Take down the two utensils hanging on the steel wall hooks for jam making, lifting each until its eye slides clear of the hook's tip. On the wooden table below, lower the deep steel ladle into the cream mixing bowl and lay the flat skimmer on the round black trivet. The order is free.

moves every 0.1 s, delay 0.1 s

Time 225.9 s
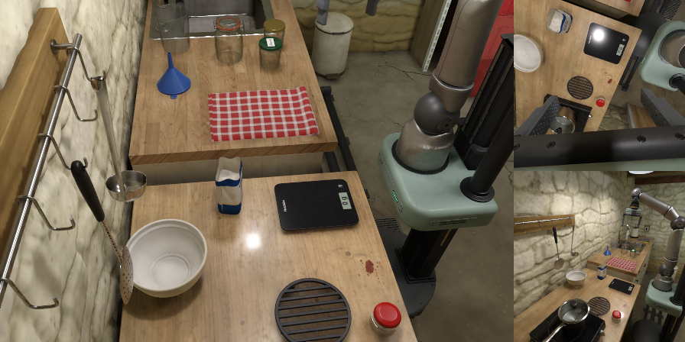C548 R546608450497599488587509548110e623596479

hold
B500502500
B500509500
B500518500
B500527500
B500535500
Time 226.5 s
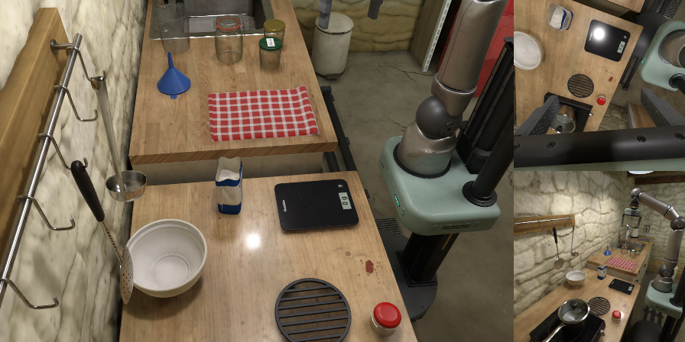C548 R547608444497599488587509548110e623596475

B500543500
B500549500
B500555500
B500560500
B499563500
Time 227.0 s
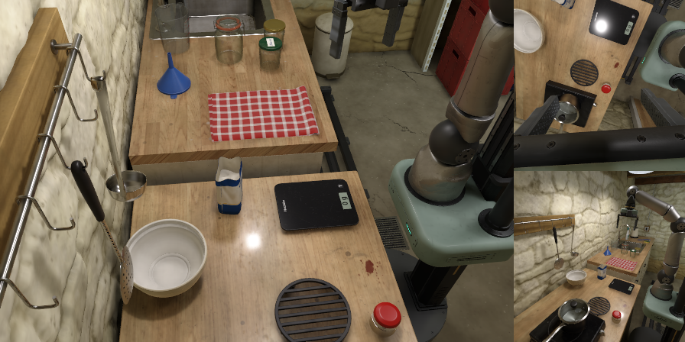C548 R550608418497599488587509548110e626596450

B499566501
B500567501
B500567500
B500567500
B500564500
